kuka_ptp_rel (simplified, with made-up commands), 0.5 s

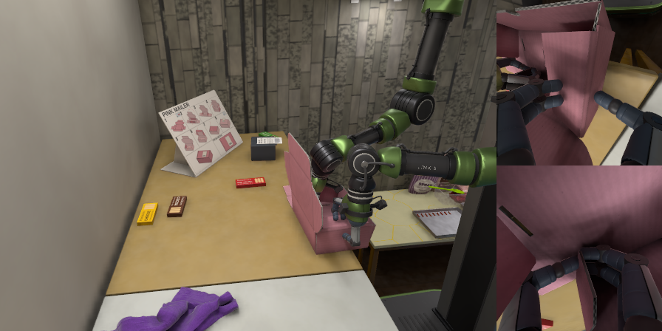R joints -17 4 76 -31 -92 -43, 502 -158 3, 26 6 -96, 36 92 16, 0, tips 0 -7 126, 12 8 129, -12 6 129. L joints -22 0 92 -12 -92 -67, 463 31 65, 7 -48 -88, 2 88 -48, 41, tips 0 29 129, 12 -30 132, -12 -29 131. Torso joints 755. Base. Camera 809 766 643, -11 -90 -43, -99 14 -4

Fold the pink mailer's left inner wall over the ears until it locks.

R: PTP_REL {A1 -0.04, A2 -0.11, A3 0.30, A4 -0.01, A5 -0.15, A6 -0.05}
R: SET_thumb({thumb_x 0.0, thumb_y 0.9, thumb_z -1.2})
R: SET_index({index_x 0.0, index_y -0.8, index_z -1.4})
R: SET_middle({middle_x 0.0, middle_y 1.0, middle_z 0.1})
L: PTP_REL {A1 -0.01, A2 -0.07, A3 -0.04, A4 0.00, A5 0.13, A6 0.04}
L: GRIP(39.3)
L: SET_index({index_x 0.0, index_y 2.8, index_z -0.9})
